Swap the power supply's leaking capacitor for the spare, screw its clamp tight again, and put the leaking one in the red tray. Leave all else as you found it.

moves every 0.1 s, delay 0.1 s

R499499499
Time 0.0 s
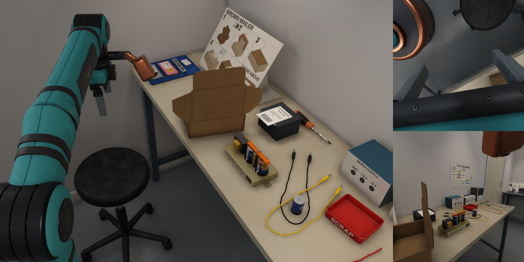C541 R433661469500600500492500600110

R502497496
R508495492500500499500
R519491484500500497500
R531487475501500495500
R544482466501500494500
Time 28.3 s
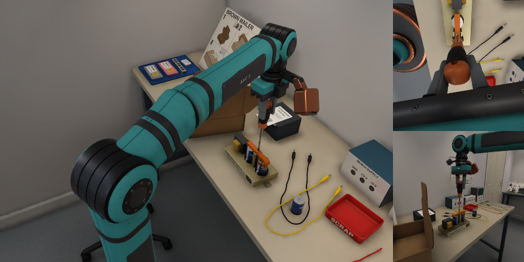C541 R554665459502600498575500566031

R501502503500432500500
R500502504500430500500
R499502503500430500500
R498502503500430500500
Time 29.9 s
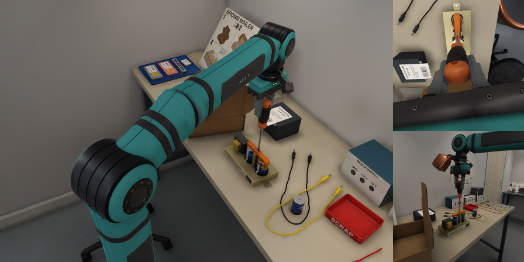C541 R551664462498600502428500431031

R498502495500431500500
R499502495500430499500
R500502495500430499500
R500502495500432499500
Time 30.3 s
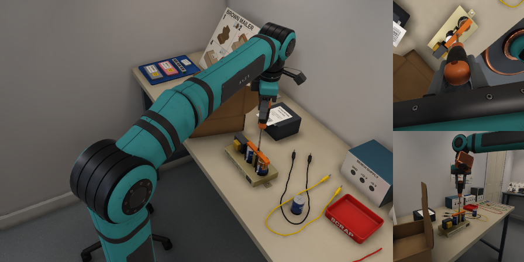C541 R551664460497600501501501400031

R500502496500449499500
R500502498500471500500
hold
hold
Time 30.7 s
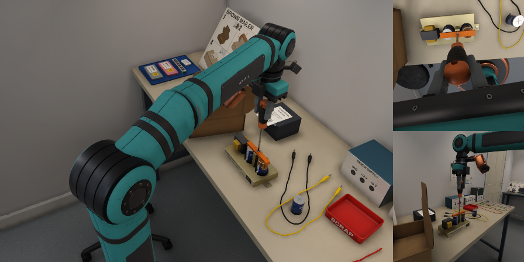C541 R551664459498600499561500420031

R499502499500499500500
hold
hold
R499498499
R499494499500504500500
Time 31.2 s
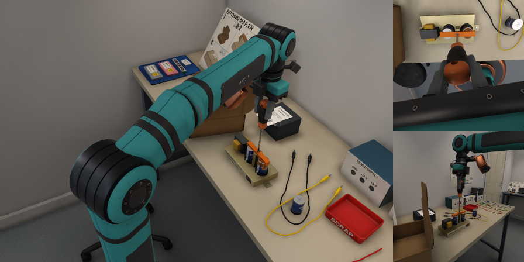C541 R551664459498600499563500422031

R498494501500523500500
R497494502500545500500
R497497503500561500500
R498498503500567500500
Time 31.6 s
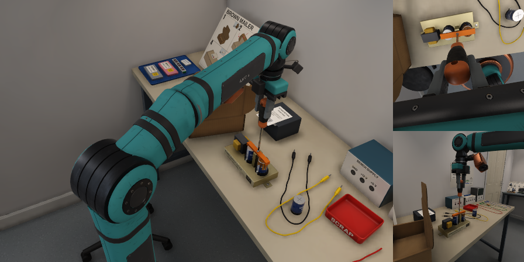C541 R551663459498600499544500410031

R500498503500569500500
R500498503501569500500
R501498503501569500500
R502498503501569499500
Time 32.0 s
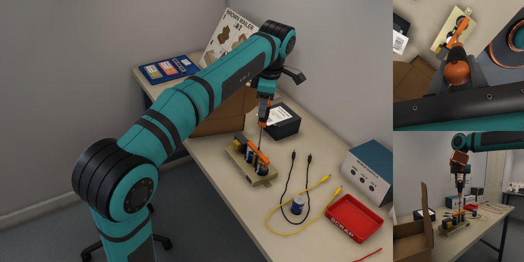C541 R551663461497600500466499406031

R502498502500569500500
R503499502500569500500
R503499500500569500500
R504498499500569499500
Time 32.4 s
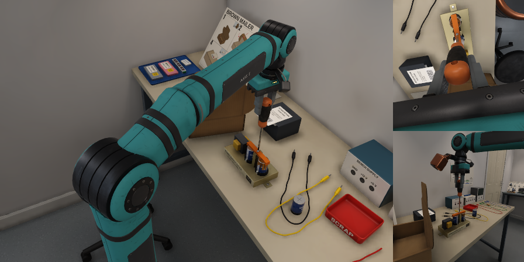C541 R552663462498600502409499460031

R504498498500569499500
R504498498500569499500
R503499497500569499500
R502499496500569500500
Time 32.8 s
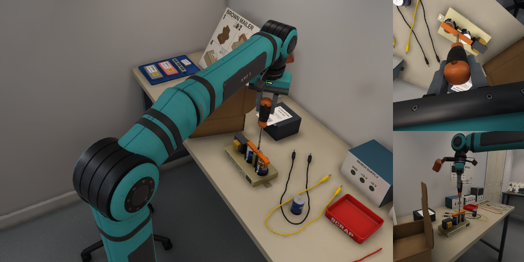C541 R554663462500600502408499539031

R501498495500569500500
R501498494500569500500
R500498494499569500500
R499499494499569500500
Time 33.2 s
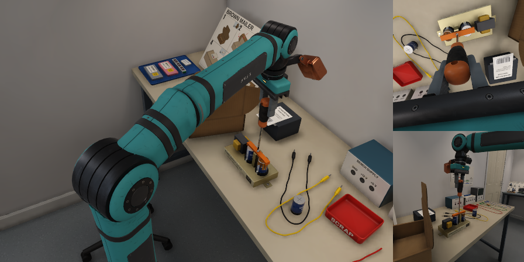C541 R555663461502600502465499594031

R498498495499569500500
R498498495500569500500
R497499495500567500500
R498502496500549500500
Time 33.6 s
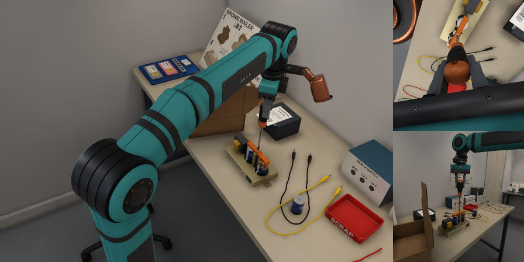C541 R554663459502600499544500590031

R498506498499524500500
R500506500499488500500
R501504502500459500500
R501502502500440500500
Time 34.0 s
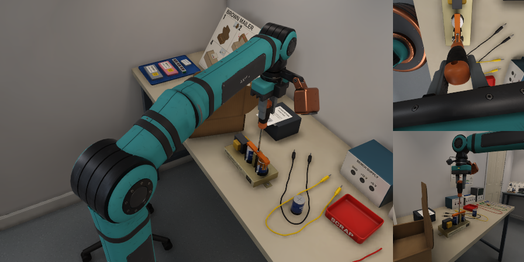C541 R554664459502600498575500567032

R501502503500432500500
R500502504500430500500
R499502504500430500500
R498502503500430500500
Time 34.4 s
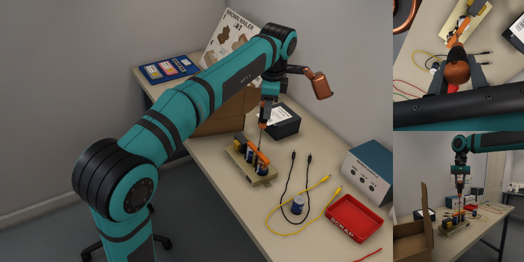C541 R555664460502600500501500600031

R497502503501430500500
R496502502500430500500
R495502502500430500500
R495502501500430500500
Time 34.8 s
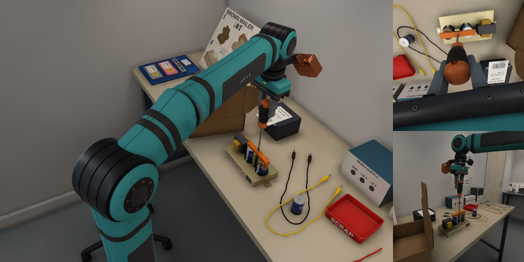C541 R554664462502600502435500576031

R495502500500429500500
R495502499500429500500
R495502498500430500500
R495502498500430500500
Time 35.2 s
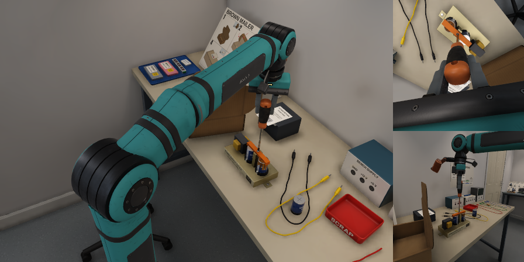C541 R553664462500600503400500505031

R495502497499430500500
R495502496499430500500
R496502495500430500500
R497502494500430500500
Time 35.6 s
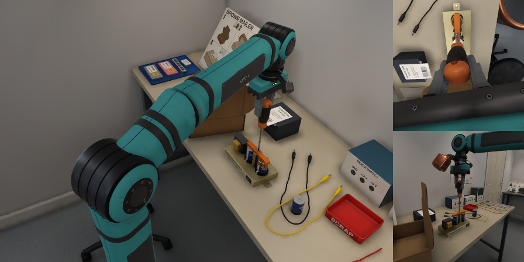C541 R551664462498600502435500424031

R498502494500430500500
R499502495499430499500
R500502495499430499500
R500502495499431499500
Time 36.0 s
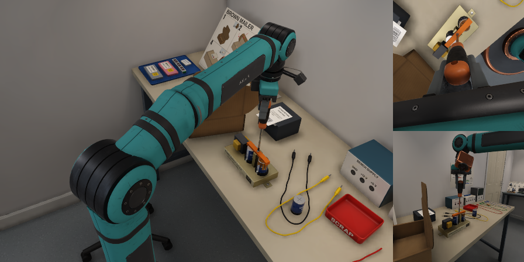C541 R551664460497600501501501400031

R501502496500448499500
R500502497500470499500
hold
hold
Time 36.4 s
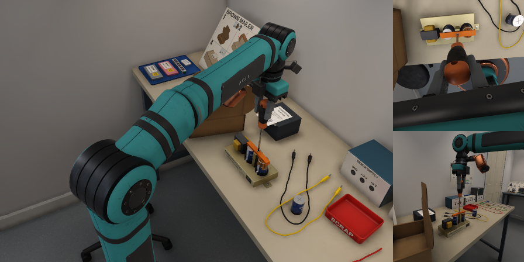C541 R551664459498600499560501420031

hold
R499498499
R499494500500503500500
R499494501500522500500
R498494502500544500500
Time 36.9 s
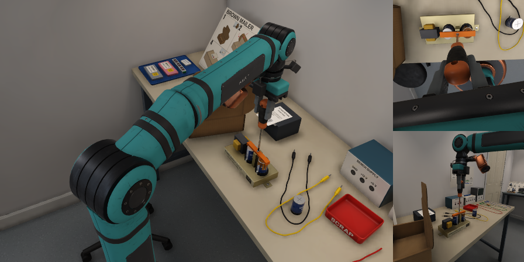C541 R551664459498600499562500421031

R498497503500561500500
R498498503500567500500
R499498503501569500500
R500498503501569500500
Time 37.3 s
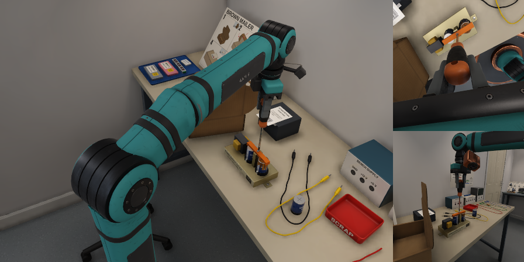C541 R551663460498600499507499400031

R501498503501569500500
R502498503500569500500
R502498502500569500500
R503498501500569500500
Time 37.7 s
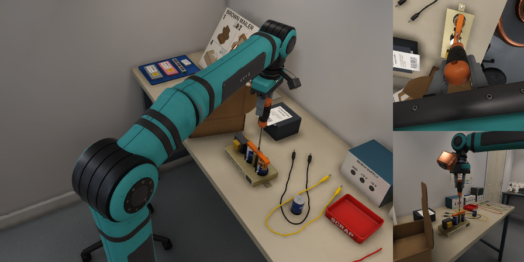C541 R552663462498600501432499427031

R503498500501569499500
R504499499500569499500
R503499499500569499500
R503499498500569500500
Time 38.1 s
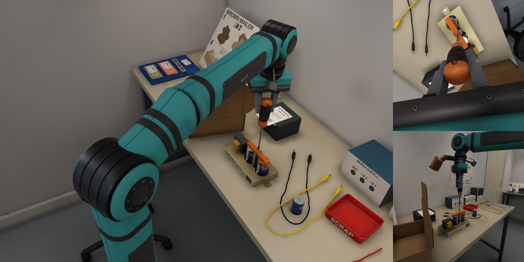C541 R553663462499600503400499499031

R503498497500569500500
R503498495500569500500
R502498495500569499500
R501498495499569499500
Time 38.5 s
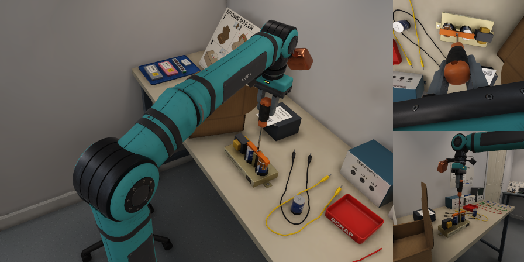C541 R554663462501600502431499572031

R500498495499569500500
R499499494500569500500
R498499494500569500500
R497498494500569500500
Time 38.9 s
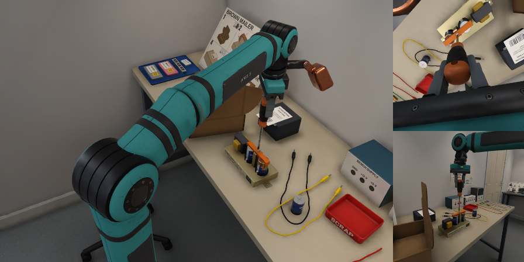C541 R555663460502600500505499600031

R497498495499567501500
R498502497499549501500
R498506498499524500500
R499506500500488500500
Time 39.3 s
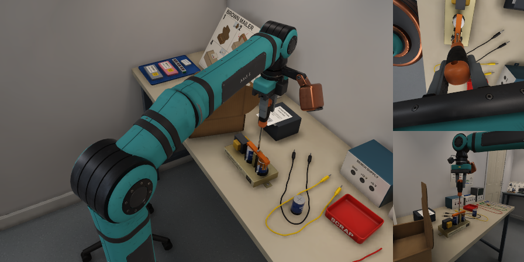C541 R554663459501600498576500565031

R500503501500459500500
R501502502500440500500
R501502503500432500500
R500502503500430500500
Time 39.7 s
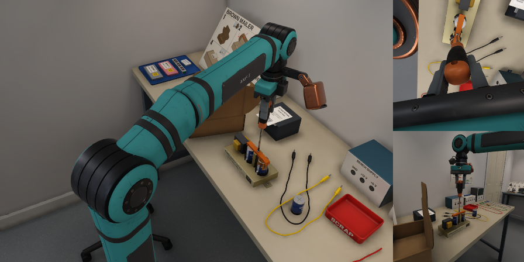C541 R555664459502600499549500587031

R499502504500430500500
R498502504500430500500
R497502503500430500500
R496502502500429500500
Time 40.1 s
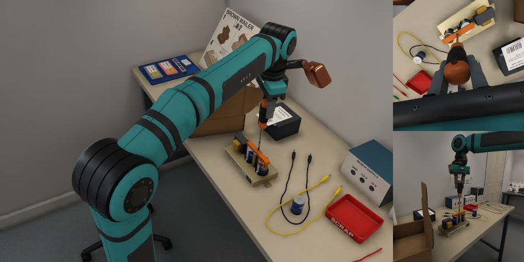C541 R555664461503600501471500596031

R496502502500430500500
R495502501500430500500
R495502500500430500500
R495502499500429500500
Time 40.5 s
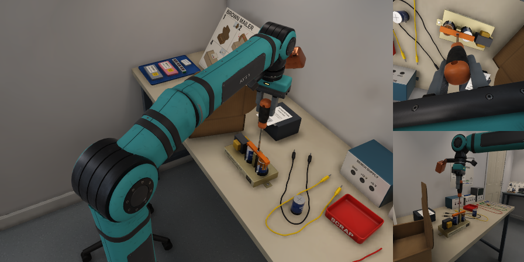C541 R554664462501600503410500544031

R495502499500429500500
R495502498499430500500
R495502497499430500500
R495502496500430500500
